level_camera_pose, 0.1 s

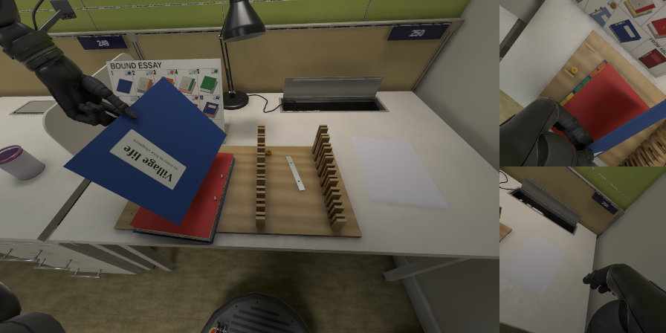R 529 115 94, 0 100 0, 22 0 98, 96, tips 15 -12 123, 21 106 124, 4 106 125, -13 107 122, -28 104 102. L -271 223 341, 82 55 -16, 53 -83 -17, 0, tips 14 -38 124, 21 -50 125, 5 -51 124, -10 -43 56, -22 -41 51. Base. Head 13 40. Camera 499, -3 76 65, 100 4 0
R632529274500600500522500598096t500500500i500500500m500500500r500500500l500500500 L432556335582555484553417483000t500500500i500500500m500500500r500500500l500500500 B500500500 E500500

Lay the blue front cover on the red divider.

R632529273 L430564333589543487542410493000t503481493i499512495m500506497r500501500l501500501
